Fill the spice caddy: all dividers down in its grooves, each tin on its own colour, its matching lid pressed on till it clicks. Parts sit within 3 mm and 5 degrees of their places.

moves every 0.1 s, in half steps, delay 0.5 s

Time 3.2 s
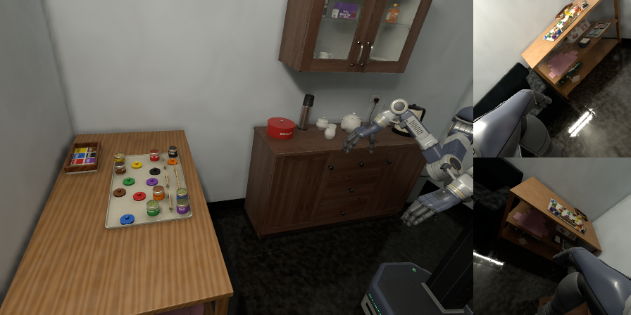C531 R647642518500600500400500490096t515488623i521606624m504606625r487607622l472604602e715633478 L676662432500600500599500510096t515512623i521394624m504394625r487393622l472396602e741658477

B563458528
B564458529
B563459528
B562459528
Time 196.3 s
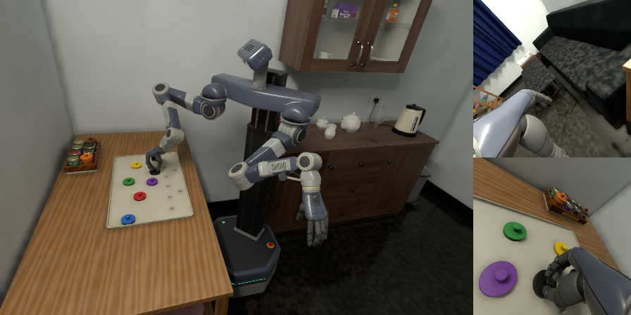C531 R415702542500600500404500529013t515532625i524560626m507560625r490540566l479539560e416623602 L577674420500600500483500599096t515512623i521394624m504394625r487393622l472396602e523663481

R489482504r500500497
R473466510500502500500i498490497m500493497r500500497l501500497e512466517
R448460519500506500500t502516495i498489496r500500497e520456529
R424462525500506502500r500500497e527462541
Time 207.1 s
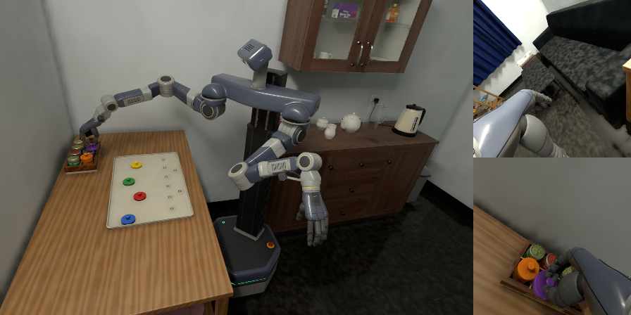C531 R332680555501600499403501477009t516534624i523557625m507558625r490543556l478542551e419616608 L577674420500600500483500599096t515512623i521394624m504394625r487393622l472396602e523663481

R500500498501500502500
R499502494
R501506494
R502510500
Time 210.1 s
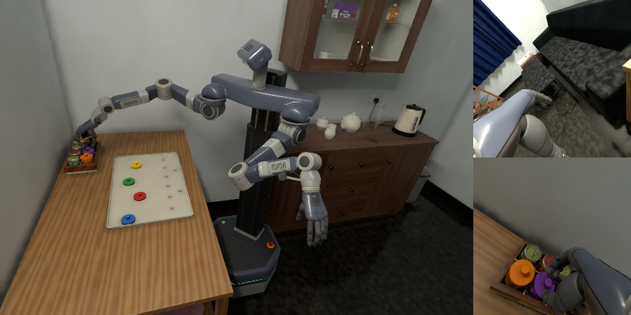C531 R330682555499600500403499478030t515524624i523569625m507569625r490542559l478541554e418617606 L577674420500600500483500599096t515512623i521394624m504394625r487393622l472396602e523663481

R592524442r500500502l500500501e493494486
R594524442e489498479
R594524442e484502472
R592524444e481510469
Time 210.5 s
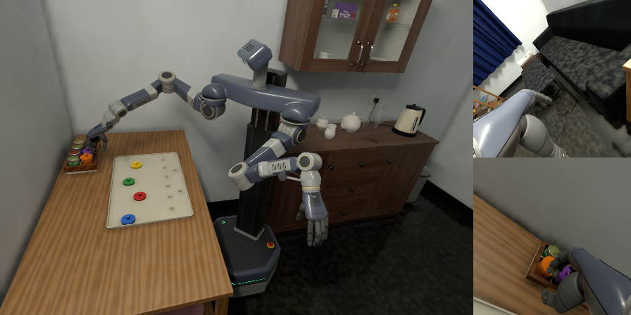C531 R351683541499600500403499477031t515524624i523570625m507570625r490541564l479539559e422607609 L577674420500600500483500599096t515512623i521394624m504394625r487393622l472396602e523664481

R589524447e478514462
R581526451e477518458
R561526461e479522460
R539524476e485522470
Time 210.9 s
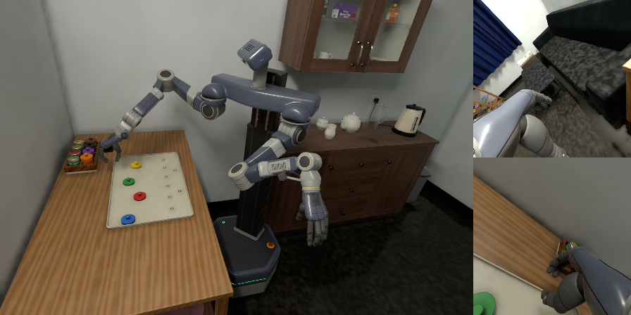C531 R372689529499600500403499477031t515524624i523570625m507570625r490541566l479539560e420606605 L577674420500600500483500599096t515512623i521394624m504394625r487393622l472396602e523663481

R521514491
hold
hold
R502498500
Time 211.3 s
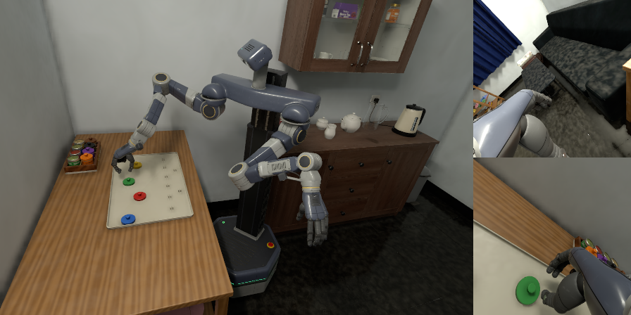C531 R388694518499600500403499477031t515524624i523570625m507569625r490541566l479539560e415610597 L577674420500600500483500599096t515512623i521394624m504394625r487393622l472396602e523663481

R502502500t500503500i500496500m500495500
R502514499500500498500t500504500
R500524498i500495500m500494500
R500526500t500504500i500495500m500494500
R501522502i500495500m500494500
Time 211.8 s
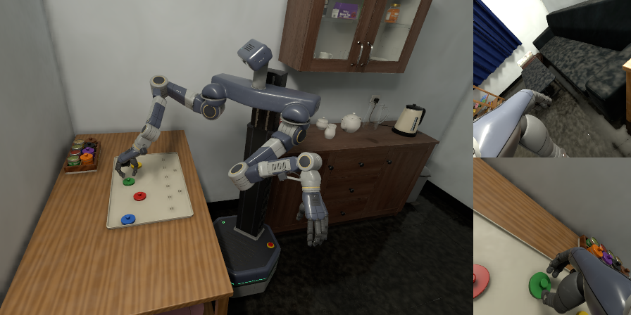C531 R391696517500600500403499477031t515524624i523570625m507569625r490541566l479539560e414612595 L577674420500600500483500599096t515512623i521394624m504394625r487393622l472396602e523663481

R503512503t500503500i500495500m500494500
Rt500503500i500495500m500494500
Rt500504500i500495500m500494500
Rt500499500i500495500m500500499
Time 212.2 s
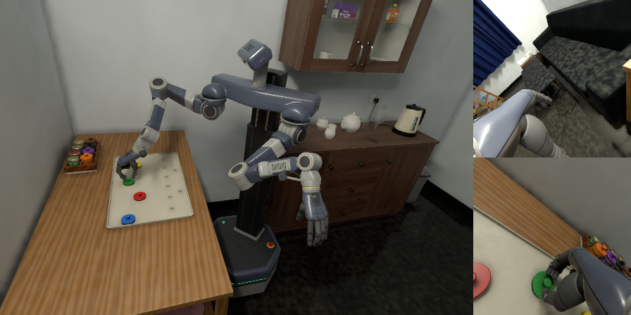C531 R391701517501600500403501477021t515528624i523565625m507563626r490541566l479539560e414615594 L577674420500600500483500599096t515512623i521394624m504394625r487393622l472396602e523663481

Ri500495500
Rt500503500i500499500m499497499
Rt501511497i499498498m499493498r500500499l500500499
R500496500t501516496i499496498m499491498r500500497l501500497
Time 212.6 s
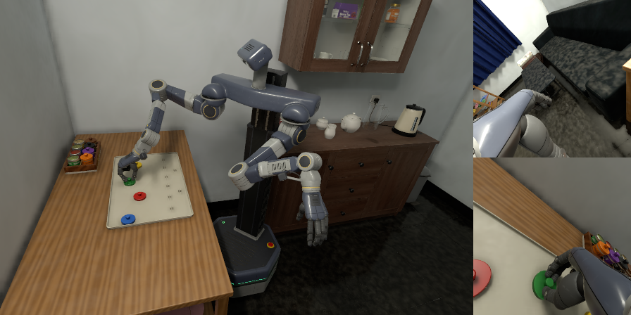C531 R391703517500600500403500477013t515530624i524558626m507557626r490541566l479539560e413616594 L577674420500600500483500599096t515512623i521394624m504394625r487393622l472396602e523663481

R493480503i499495498
R480462508i499494498m500493497r500500497e508468510
R455454516m500492496r500500497l500500497e511462513
R431454523e513470522
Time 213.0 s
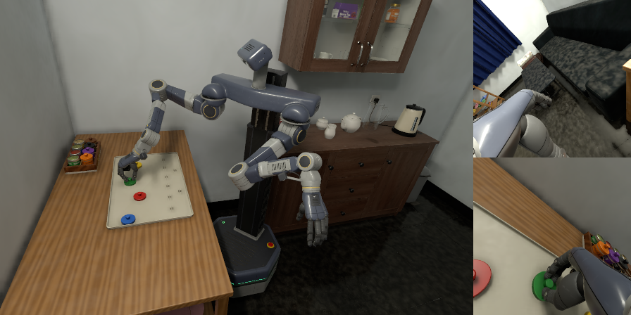C531 R391702517500600500403500477012t515530625i524556626m506556626r490541566l479539559e413616594 L577674420500600500483500599096t515512623i521394624m504394625r487393622l472396602e523663481

R415456527r500500497e512478519
R411460528t500514496r500500497l500501498e508486510
R409462528i499494498m499492496l500501498e506492510
R409462528t500515496r500501497l500501498e501500502
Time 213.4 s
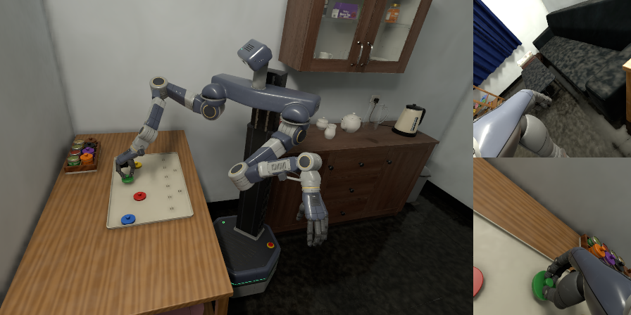C531 R385696518500600500403500477010t516531624i524557625m507556626r490541562l479539556e415611596 L577674420500600500483499599096t515512623i521394624m504394625r487393622l472396602e523663481

R409462530m499491496l500501498e499502498
R409462528t500516495i498493497m499491495e494512492
R411464528t500517494m499490495r499501499l500501499e489518485
R409468530i498492497r499501499e487524478
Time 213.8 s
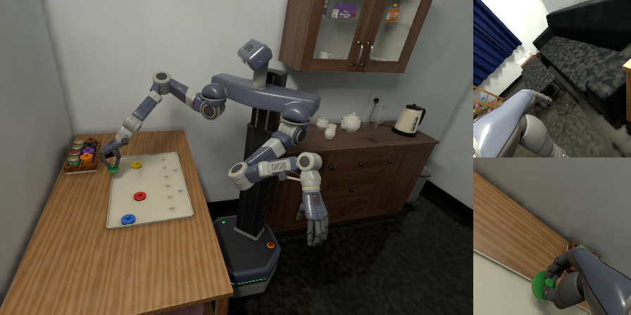C531 R365688524501600500403501477010t516531624i524556625m507555626r490541559l479540553e417607600 L577674420500600500483500599096t515512623i521394624m504394625r487393622l472396602e523664481

R406476531e481532467
R407488529r500501499e480538456
R413508527500500502500e478544445
R425524523
